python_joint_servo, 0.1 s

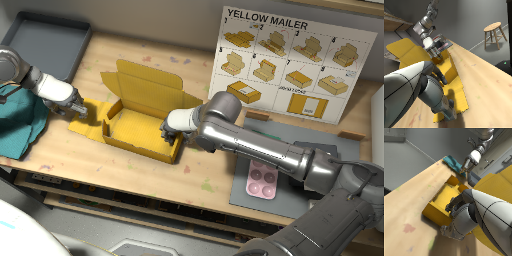R joints 47 52 -73 119 67 -44 -13, 501 -86 46, 0 1 -100, 9 100 0, 28, tips 15 29 134, 26 73 135, 7 73 135, -11 43 71. L joints 25 58 -35 111 98 -65 -53, 502 235 68, -6 -14 -99, 1 99 -14, 27, tips 15 -21 122, 17 -81 123, 6 -47 80, -11 -43 72. Torso joints 804. Base. Camera 101 -188 969, 43 7 -90, 20 -98 2
right.servo_j([0.822, 0.906, -1.266, 2.069, 1.172, -0.775, -0.220])
right.gripper.move(0.028)
right.move_thumb(0.015, 0.029, 0.134)
right.move_index(0.026, 0.073, 0.135)
right.move_middle(0.007, 0.073, 0.135)
right.move_ring(-0.011, 0.043, 0.071)
left.servo_j([0.436, 1.008, -0.613, 1.944, 1.707, -1.142, -0.925])
left.gripper.move(0.027)
left.move_thumb(0.015, -0.021, 0.122)
left.move_index(0.017, -0.081, 0.123)
left.move_middle(0.006, -0.047, 0.080)
left.move_ring(-0.011, -0.043, 0.072)
torso.move(0.804)
base.move(0.000, 0.000, 0.000)

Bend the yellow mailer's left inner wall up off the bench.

right.servo_j([0.822, 0.899, -1.267, 2.061, 1.171, -0.774, -0.221])
right.gripper.move(0.020)
right.move_thumb(0.016, 0.032, 0.134)
right.move_index(0.026, 0.069, 0.135)
right.move_middle(0.007, 0.068, 0.135)
left.servo_j([0.439, 1.000, -0.618, 1.923, 1.712, -1.150, -0.947])
left.move_index(0.016, -0.081, 0.124)
